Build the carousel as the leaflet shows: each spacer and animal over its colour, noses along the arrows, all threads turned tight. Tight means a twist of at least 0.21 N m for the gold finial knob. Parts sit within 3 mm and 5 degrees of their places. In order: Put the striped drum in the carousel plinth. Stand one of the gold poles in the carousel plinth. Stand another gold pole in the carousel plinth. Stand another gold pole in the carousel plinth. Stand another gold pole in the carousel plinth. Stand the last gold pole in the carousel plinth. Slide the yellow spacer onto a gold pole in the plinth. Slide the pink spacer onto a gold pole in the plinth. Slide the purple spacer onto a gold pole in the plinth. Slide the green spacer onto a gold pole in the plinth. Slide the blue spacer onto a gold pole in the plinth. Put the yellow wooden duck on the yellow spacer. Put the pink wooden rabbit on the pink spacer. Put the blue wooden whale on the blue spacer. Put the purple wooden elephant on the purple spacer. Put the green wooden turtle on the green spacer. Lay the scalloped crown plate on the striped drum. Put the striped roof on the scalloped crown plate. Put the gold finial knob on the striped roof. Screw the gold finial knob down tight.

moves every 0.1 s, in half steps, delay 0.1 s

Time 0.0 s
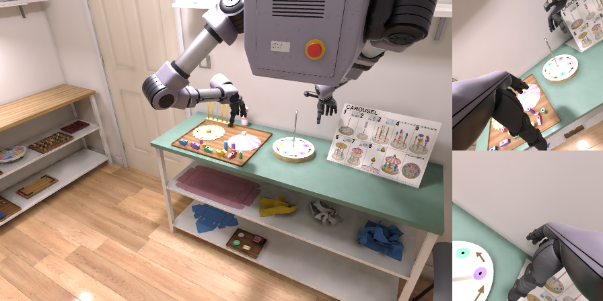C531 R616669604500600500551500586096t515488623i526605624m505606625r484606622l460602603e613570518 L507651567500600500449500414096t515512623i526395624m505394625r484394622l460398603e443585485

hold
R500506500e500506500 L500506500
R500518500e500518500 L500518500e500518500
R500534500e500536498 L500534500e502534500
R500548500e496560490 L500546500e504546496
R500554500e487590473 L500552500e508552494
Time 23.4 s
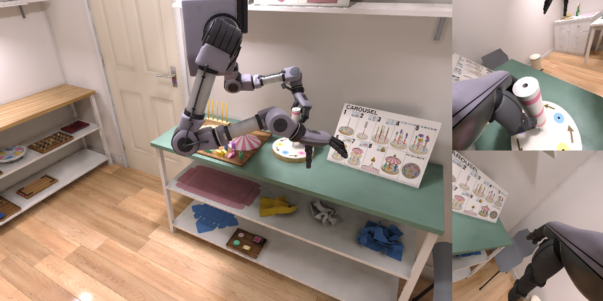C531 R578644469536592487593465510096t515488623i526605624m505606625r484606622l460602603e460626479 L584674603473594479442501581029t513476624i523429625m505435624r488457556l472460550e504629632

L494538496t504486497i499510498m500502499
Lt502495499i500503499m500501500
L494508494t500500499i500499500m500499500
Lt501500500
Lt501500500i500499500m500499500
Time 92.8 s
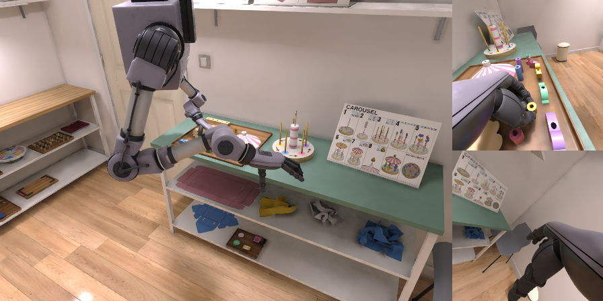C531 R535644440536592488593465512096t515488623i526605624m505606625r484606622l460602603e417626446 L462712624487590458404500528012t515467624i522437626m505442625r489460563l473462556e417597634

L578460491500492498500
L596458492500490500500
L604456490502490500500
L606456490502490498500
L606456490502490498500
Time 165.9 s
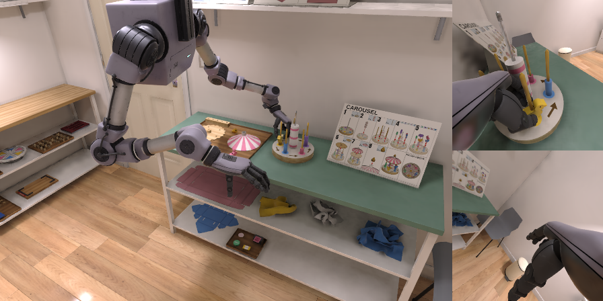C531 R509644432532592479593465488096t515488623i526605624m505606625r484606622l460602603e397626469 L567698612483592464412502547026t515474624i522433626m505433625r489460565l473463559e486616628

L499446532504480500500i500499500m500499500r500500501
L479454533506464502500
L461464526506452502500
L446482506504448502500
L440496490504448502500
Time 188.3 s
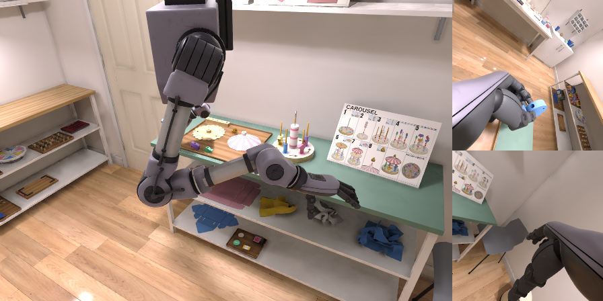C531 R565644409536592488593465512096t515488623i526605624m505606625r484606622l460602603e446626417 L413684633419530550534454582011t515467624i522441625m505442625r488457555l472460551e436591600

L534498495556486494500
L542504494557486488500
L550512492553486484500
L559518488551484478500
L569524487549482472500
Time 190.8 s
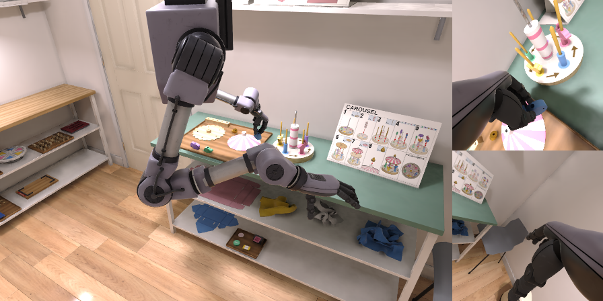C531 R565644409536592488593465512096t515488623i526605624m505606625r484606622l460602603e446626417 L537689606479598493421479442011t515467624i522441625m505442625r488457555l472460551e450608594

L591440468484480459500
L583438467484484461500
L573442471483488465500
L555454478485490473500
L537468485491492482500
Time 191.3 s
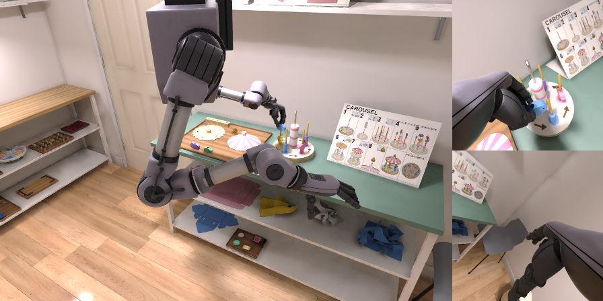C531 R565644409536592488593465512096t515488623i526605624m505606625r484606622l460602603e446626417 L563672597517596478427497432011t515467624i522441625m505442625r488457555l472460551e455611593

L520482491494496490500
hold
hold
hold
hold
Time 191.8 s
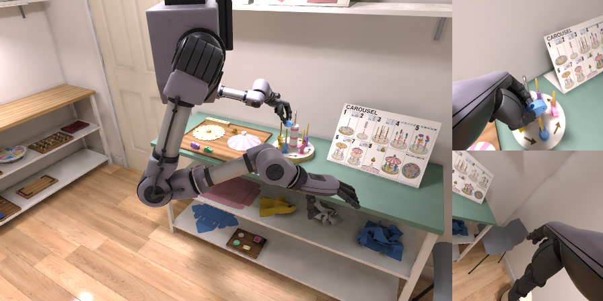C531 R565644409536592488593465512096t515488623i526605624m505606625r484606622l460602603e446626417 L569668594526593474430500429011t515467624i522441625m505442625r488457555l472460551e456612593

hold
Lt502481494m500512494
L498500500
hold
hold
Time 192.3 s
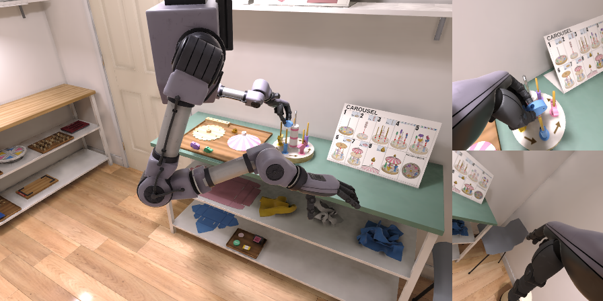C531 R565644409536592488593465512096t515488623i526605624m505606625r484606622l460602603e446626417 L568668594526593474430500429011t515467624i522441625m505442625r488457555l472460551e456612593

hold
L500502490504506500500
L499502480506512500500
L499508484
L500514496502502500500
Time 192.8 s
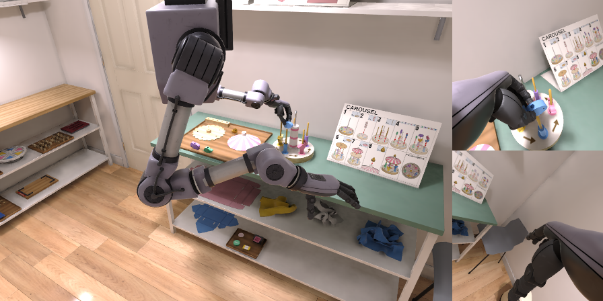C531 R565644409536592488593465512096t515488623i526605624m505606625r484606622l460602603e446626417 L568668592525594475426502433011t515467624i522441625m505442625r488457555l472460551e456614591

L500514500
L500510500
L500510500
L500510500
hold
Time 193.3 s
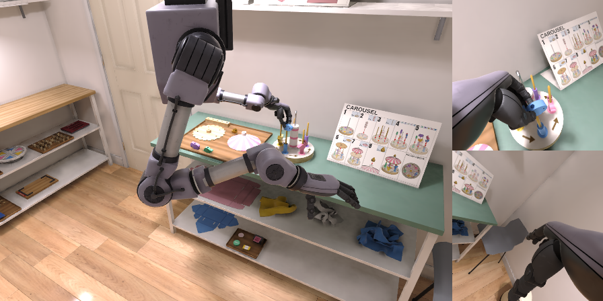C531 R565644409536592488593465512096t515488623i526605624m505606625r484606622l460602603e446626417 L568672592525594475426502433011t515467624i522441625m505442625r488457555l472460551e456616588

hold
hold
hold
L500516500
L500536500
L500552498
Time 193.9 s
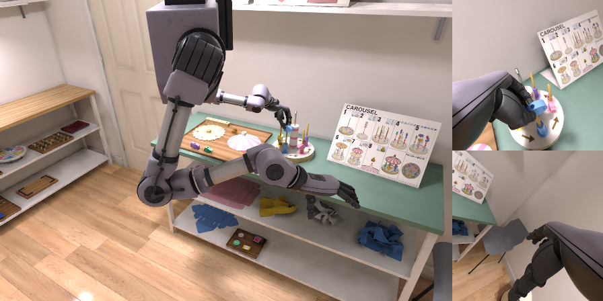C531 R565644409536592488593465512096t515488623i526605624m505606625r484606622l460602603e446626417 L568675592525594475426502433011t515467624i522441625m505442625r488457555l472460551e456617586

L500562500
L500558500500502500500
L500550500
L500538502500500498500
L500524500t502485495i499507498m500509496
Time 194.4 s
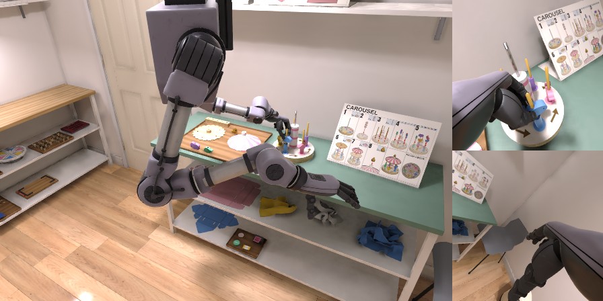C531 R565644409536592488593465512096t515488623i526605624m505606625r484606622l460602603e446626417 L568689592525594475425502434011t515467624i522441625m505442625r488457555l472460551e459623577

L500512500t500495499i500502500m500503499
Lt500501500i500499500m500499500
hold
Li500499500m500499500
Lt500500499i500499500m500499500
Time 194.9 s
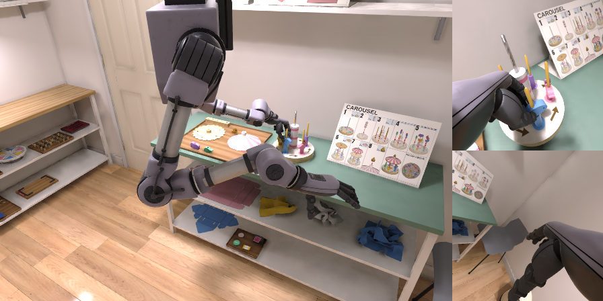C531 R565644409536592488593465512096t515488623i526605624m505606625r484606622l460602603e446626417 L568692592525593475425502434014t515469624i522439625m505440625r488457555l472460551e460624576

Lt500503500i500497500m500497500
Lt500505500i501494500m500493500r500501503l500501502
Lr500501505l500501504
Lt500502500i500497500r500501506l500501504
L500496502r500501505l500501505
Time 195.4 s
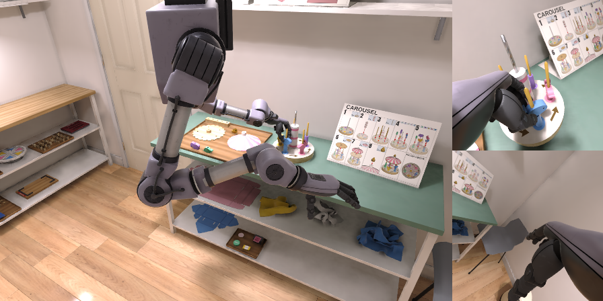C531 R565644409536592488593465512096t515488623i526605624m505606625r484606622l460602603e446626417 L568692592525593475425502434025t515473624i522433625m505434625r488458559l473461554e460624576

L494478508r500501505l500501504
L486460511502502502500t500501500i500498500m500499500r500501504l500501504
L469458515506508508500r500501503
L453468518511514518500m500499500
L433490521517524529500
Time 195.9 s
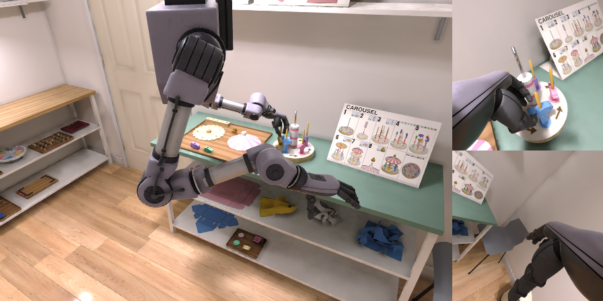C531 R565644409536592488593465512096t515488623i526605624m505606625r484606622l460602603e446626416 L563684594520595477423501436027t515474624i522432625m505432625r489460566l473462559e456619582

L417508519521534535500
L409516518522538539500
L409514518520540539500
L409512518516542539500
L407510518512544539500
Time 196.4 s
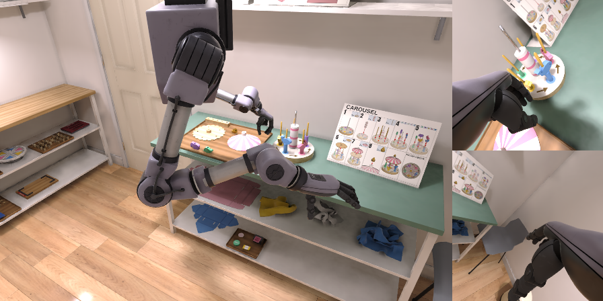C531 R565644409536592488593465512096t515488623i526605624m505606625r484606622l460602603e446626416 L538686600482598496409482464028t515474624i522431625m505432625r489460566l473462559e448606595

L409508518508544538500
L407506518506546538500
L409504518505546536500
L411504518501548536500
L415502517497548534500
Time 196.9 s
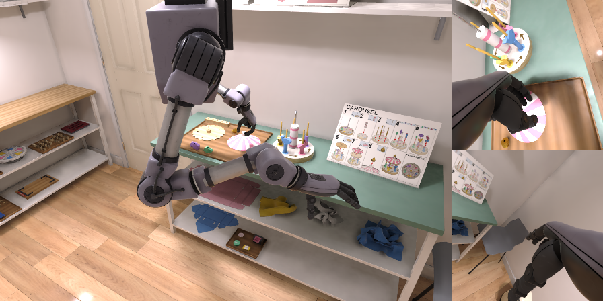C531 R565644409536592488593465512096t515488623i526605624m505606625r484606622l460602603e446626416 L512688606453586518412452501028t515474624i522431625m505432625r489460566l473462559e445591606

L419500517495548534500
L417500519493550534500
L423500517489548530500
L425500517485548529500
L429502517481550527500
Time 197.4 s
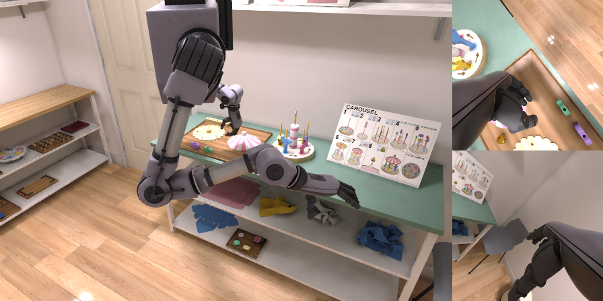C531 R565644409536592488593465512096t515488623i526605624m505606625r484606622l460602603e446626416 L489687611442573537440431541028t515474624i522431625m505432625r489460566l473462559e447579614

L435504515479548525500
L439504516477546523500
L441506516473548521500
L447508514469546519500
L449512514467546517500
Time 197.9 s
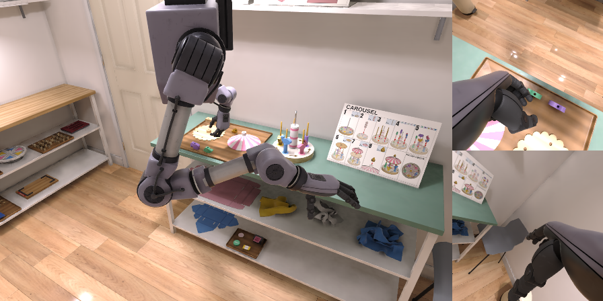C531 R565644409536592488593465512096t515488623i526605624m505606625r484606622l460602603e446626417 L472688615447570547483436575028t515474624i522431625m505432625r489460566l473462559e449574617

L455514512465544515500
L460516510463544513500
L462518508460544508500
L464522507458542506500
L470524505458540504500
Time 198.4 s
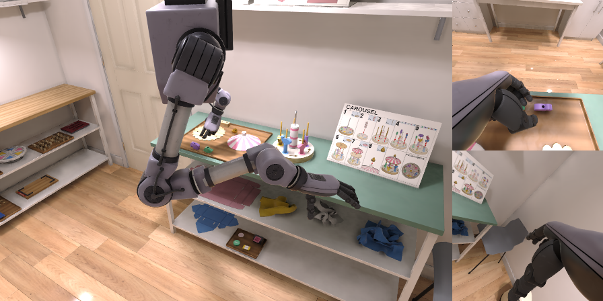C531 R565644409536592488593465512096t515488623i526605624m505606625r484606622l460602603e446626417 L460693618458581541524466591028t515474624i522431625m505432625r489460566l473462559e446579614

L476526501460536500500
L480526501462532498500
L482524501468526499500
L488520500476518499500
L496512500488508500500
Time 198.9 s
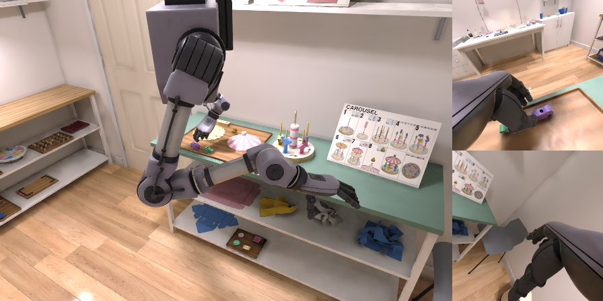C531 R565644409536592488593465512096t515488623i526605624m505606625r484606622l460602603e446626417 L455700617468592522550497586028t515474624i522431625m505432625r489460566l473462559e445590607

hold
L500500500
hold
L500502500
L494514504
L488528508502500500500
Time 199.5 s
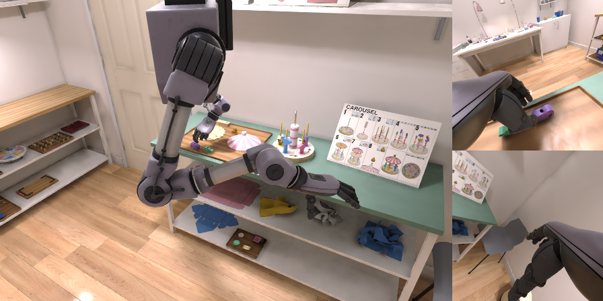C531 R565644409536592488593465512096t515488623i526605624m505606625r484606622l460602603e446626417 L454702617468593519552500585028t515474624i522431625m505432625r489460566l473462559e445592606

L486536505
L486536505
L490530506
L492522504t500499500i500501500m500502500
L496510502t500495500i500504500m500505500
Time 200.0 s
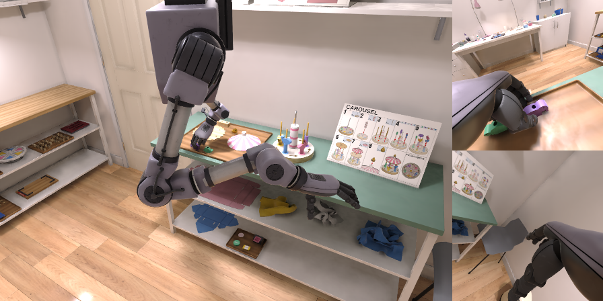C531 R565644409536592488593465512096t515488623i526605624m505606625r484606622l460602603e446626417 L451711619468593520552500586028t515474624i522431625m505432625r489460566l473462559e447601599

Lm500505500
Lt500496500i500504500m500505500
L500500500t500496500i500504500m500505500
Li500504500m500505500
Lt500496500i500504500m500505500
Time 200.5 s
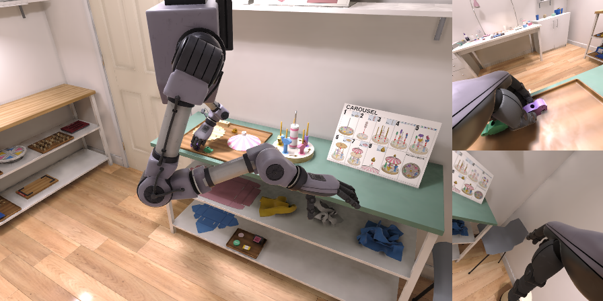C531 R565644409536592488593465512096t515488623i526605624m505606625r484606622l460602603e446626417 L451711619468593520552499585016t515469624i522437625m505439626r489460566l473462559e447603598

Lt500501500i500504500m500501500
Li500505500m500500499
Lt500492498i500503499m500505498
Lt501482495i500505498m500509497r500500497l500500497
Lt502476491i499507496m500511495
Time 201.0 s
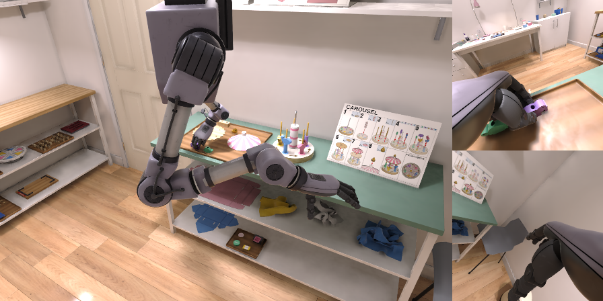C531 R565644409536592488593465512096t515488623i526605624m505606625r484606622l460602603e446626417 L451711619468593520552499585013t515469624i522441625m505441625r489460566l473462559e447603598

L500498500t502478492i499509497r500500497
L502482500i499510496m500512494r500500497l500500498
L508464498l500500498
L526452491r500500497l500500498
L551450480
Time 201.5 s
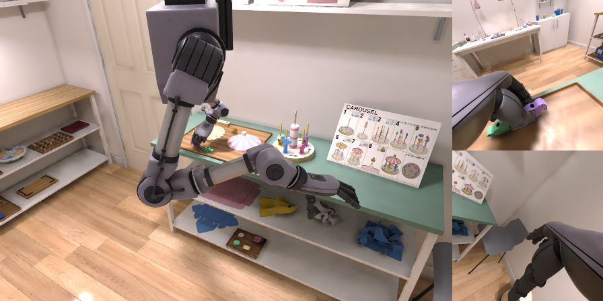C531 R565644409536592488593465512096t515488623i526605624m505606625r484606622l460602603e446626416 L452706619468593520552499585011t515466624i522440625m505441625r489460561l473462555e446598601

L577452471i499510497r500499497l500499498
L593456466
L604462462
L608466460r500499498l500499498
L610466460
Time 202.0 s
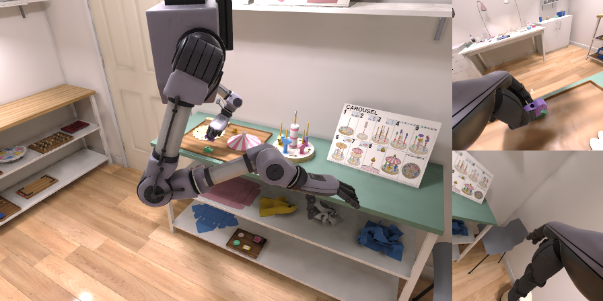C531 R565644409536592488593465512096t515488623i526605624m505606625r484606622l460602603e446626417 L475694610468593520552499585011t515466624i522440625m505441625r488459558l473461553e451592608

L606466462
L598468464r500499499l500499499
L583470467
L563474477
L543478486
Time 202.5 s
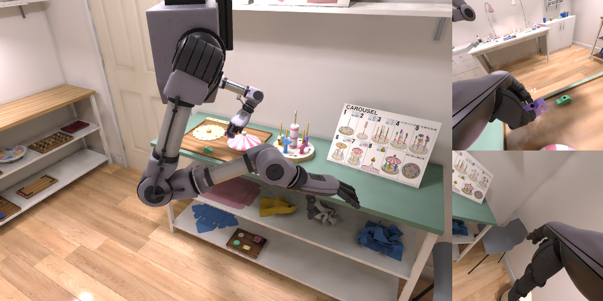C531 R565644409536592488593465512096t515488623i526605624m505606625r484606622l460602603e446626417 L501685601468593520552499585011t515466624i522440625m505441625r488457556l472460551e462603605

L522488493
hold
hold
L500500500
hold
B506498495
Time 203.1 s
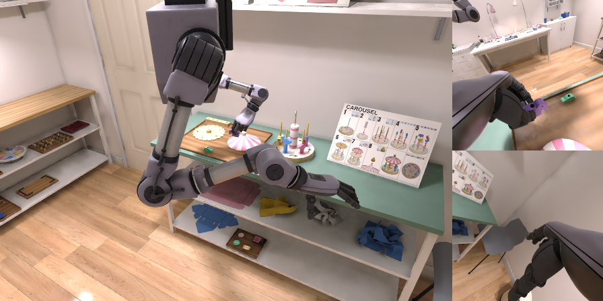C531 R565644409536592488593465512096t515488623i526605624m505606625r484606622l460602603e446626417 L506683600468593520552499585011t515466624i522440625m505441625r488457556l472460551e465605604

B517493488
L504500498 B530487480
B541482472
B549478466
B554475462
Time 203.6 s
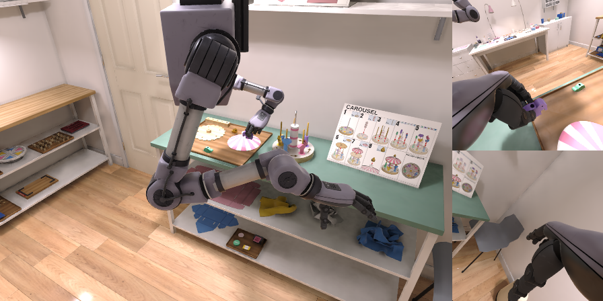C531 R573644396535592485594465505096t515488623i526605624m505606625r484606622l460602603e454626413 L527683591470593522558499582011t515466624i522440625m505441625r488457556l472460551e483605599

B557473460
B556474461
B552476463
B546479467
B538483473
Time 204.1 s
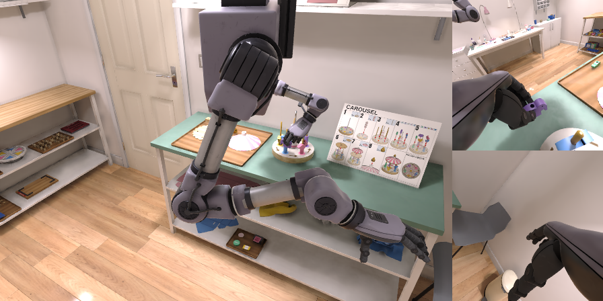C531 R588644367533592480593465492096t515488623i526605624m505606625r484606622l460602603e472626401 L571683566473593526569499572011t515466624i522440625m505441625r488457556l472460551e528605580

B528488481
B516493489
hold
hold
hold
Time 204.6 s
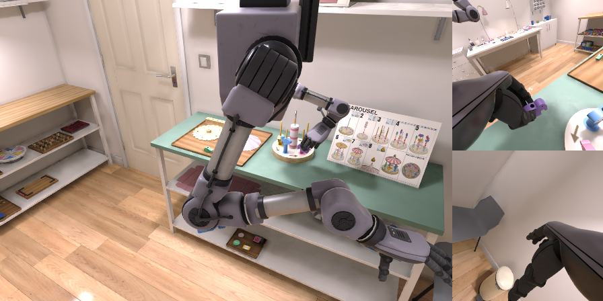C531 R592644356532592479593465487096t515488623i526605624m505606625r484606622l460602603e480626394 L585683556475593528573499569011t515466624i522440625m505441625r488457556l472460551e546605570

hold
hold
hold
L497484514500506500500
L497466532500514500500
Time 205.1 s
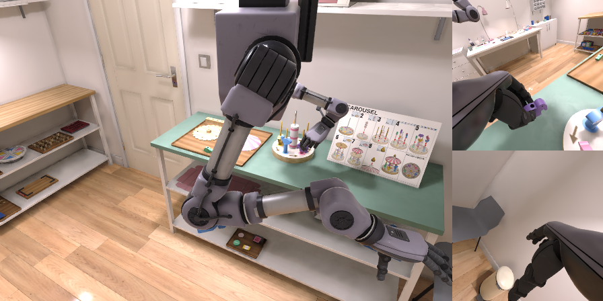C531 R592644357532592479593465487096t515488623i526605624m505606625r484606622l460602603e479626395 L584682556475593528573499568011t515466624i522440625m505441625r488457556l472460551e546605571

L504450552500520500500t502480493m500513494
L511440567500526500500
L525432579500530500500
L536434588498534502500
L546444598500536502500
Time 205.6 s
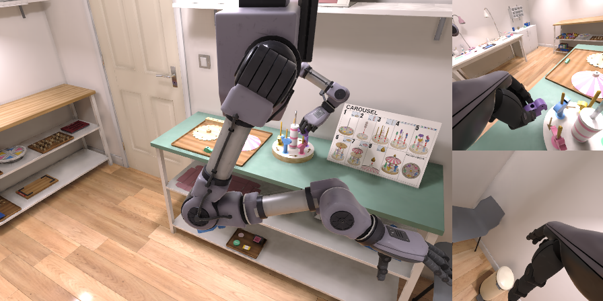C531 R592644357532592479593465487096t515488623i526605624m505606625r484606622l460602603e480626395 L588667574482593533587499549011t515466624i522440625m505442625r488457556l472460551e554582585

L544464602500534502500
L536490598500532500500
L524512589500528500500
L506530560502522500500
L493534534502516500500
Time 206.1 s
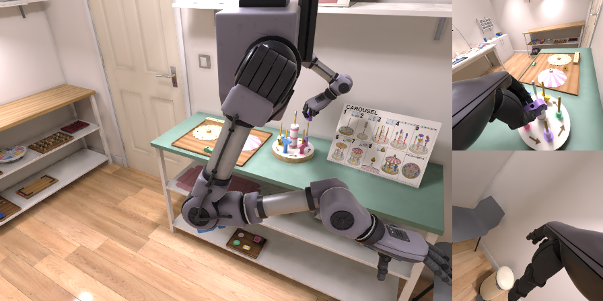C531 R592644357532592479593465487096t515488623i526605624m505606625r484606622l460602603e480626395 L597663600492593536598500522011t515466624i522440625m505442625r488457556l472460551e561573588

L491524516502510500500
hold
hold
hold
hold
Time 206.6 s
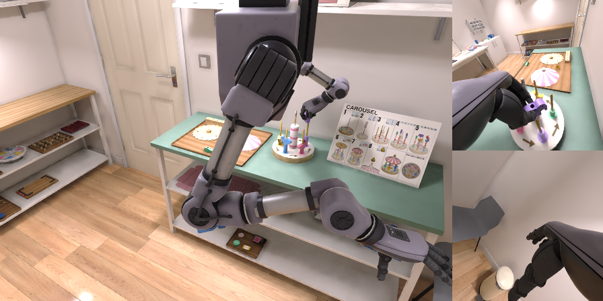C531 R592644357532592479593465487096t515488623i526605624m505606625r484606622l460602603e480626395 L596667603494593537599500516011t515466624i522440625m505442625r488457556l472460551e557581585

hold
L512502500498506500500
L522502501498512502500
L518508499498510502500
L506514500
L500514500
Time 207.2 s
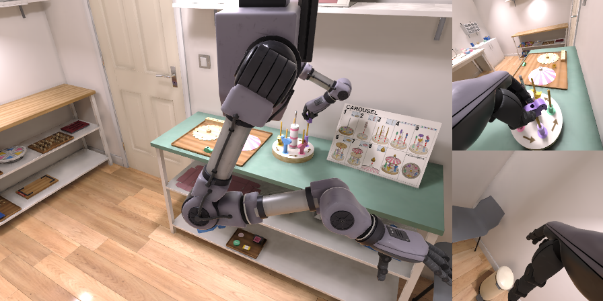C531 R592644357532592479593465487096t515488623i526605624m505606625r484606622l460602603e480626395 L600668603495593536599501510011t515466624i522440625m505442625r488457556l472460551e557587582

L500512500
L500510500
L498510500
L500506500
hold
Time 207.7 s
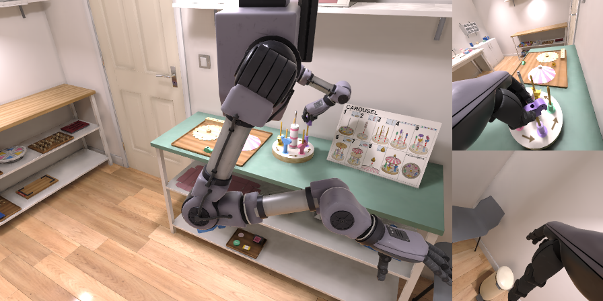C531 R592644357532592479593465487096t515488623i526605624m505606625r484606622l460602603e480626395 L599671603495593536600501510011t515466624i522440625m505442625r488457556l472460551e556592580

hold
hold
L500516500
L500534502
L500550500
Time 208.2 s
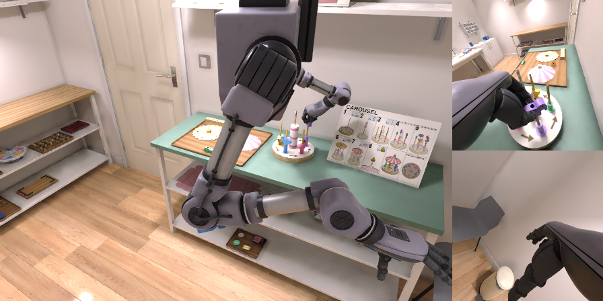C531 R592644357532592479593465487096t515488623i526605624m505606625r484606622l460602603e480626395 L599674603495593536599501510011t515466624i522440625m505442625r488457556l472460551e556595578

L500558502
L500556502
L500546502502502500500
L500534500
L500524498t502485495i499508497m500510495
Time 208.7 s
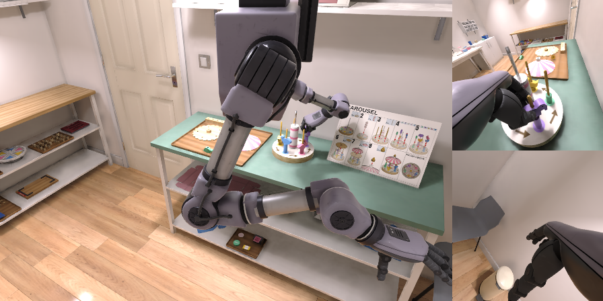C531 R592644357532592479593465487096t515488623i526605624m505606625r484606622l460602603e480626395 L599687603495593536600502510011t515466624i522440625m505442625r488457556l472460551e558609566

Lt501495498i500503499m500504498
L500504500500500500500t500501500i500499500m500499500
hold
Li500498500m500498500
Lt499500500
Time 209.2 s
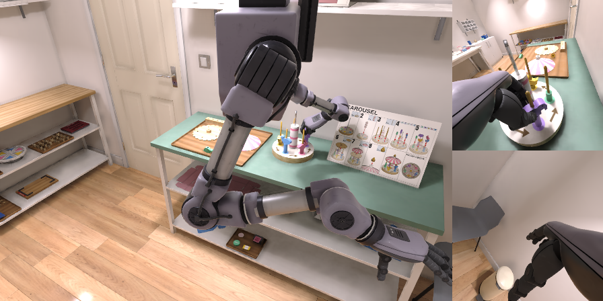C531 R592644357532592479593465487096t515488623i526605624m505606625r484606622l460602603e480626395 L599690603495593536600502510014t515469624i522439625m505440625r488457556l472460551e559611563

Lt500502500i500497500m500497500
Lt500506500i500495500m500493500r500501503l500501502
Lr500502506l501502505
Lt500503500m500496500r500502508l501503506
L500496500l500502505
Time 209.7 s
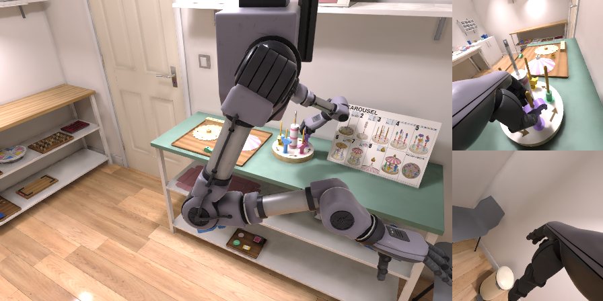C531 R592644357532592479593465487096t515488623i526605624m505606625r484606622l460602603e480626395 L599690603495593536600502509025t515474624i522434625m505434625r488459560l473461554e559611563

L500482494t500499500r500500504l500501504
L500466488r500500503
L503458484
L503460486
L500476490
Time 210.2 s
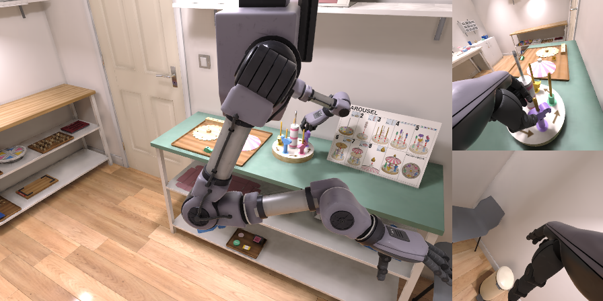C531 R592644357532592479593465487096t515488623i526605624m505606625r484606622l460602603e480626395 L600682601495593536600501509025t515473624i522433625m505433625r489460566l473463559e557607568

L500492498
L500500500
hold
hold
Rr500499500
Rr502480501l502492504
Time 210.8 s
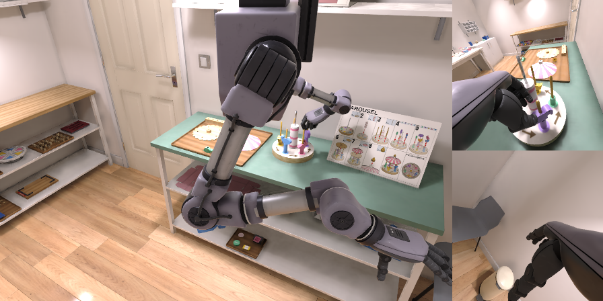C531 R592644357532592479593465487096t515488623i526605624m505606625r484606622l460602603e480626395 L600680600495593536600502509025t515473624i522433625m505433625r489460566l473463559e556605570

Rr504448487l508464505
Rr505437457l512440485
Rr503457447l511446458
Rr501484459l505471454
Rl501494472
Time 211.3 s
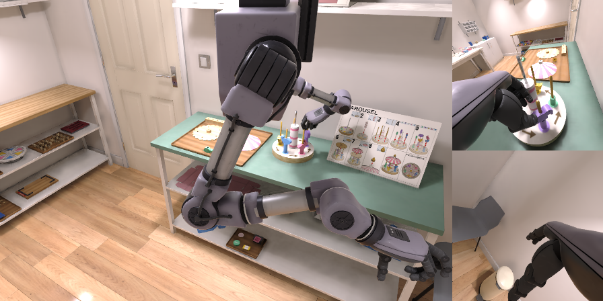C531 R592644357532592479593465487096t515488623i526605624m505606625r489540577l473538579e480626395 L600680600495593536600502509025t515473624i522433625m505433625r489460566l473463559e556605570

Rr500500494l500501490
Rt500501501i500499501m500498500l500501496 L502500498500500498500
Rt500505501i500495501m500495500 L508498490504496492500
Rt500508501i499492501m500492500 L519498481511490482500
Rt500510501i499491500m500490500 L531500467515482473500
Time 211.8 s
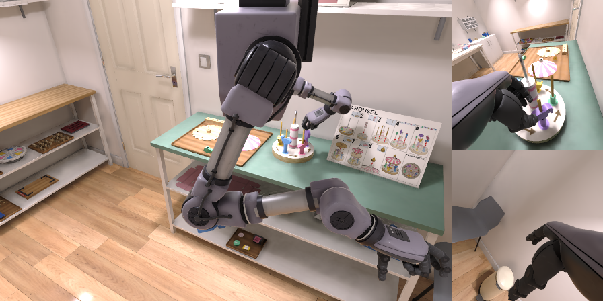C531 R592644357532592479593465487096t515491624i525600626m505603625r489540566l473537560e480626395 L601680599498592538599497512025t515473624i522433625m505433625r489460566l473463559e555604571

Rt500511501i499494499m500489500 L538500459515478467500
R500500498t500511500m500489500 L544500450516472461500
Rt500511500i500496499m500489500 L546498446514468459500
Rt500511500i499493500m500489500 L548496440512466456500
Rt500511500i499491500m500489500 L547494438508466456500
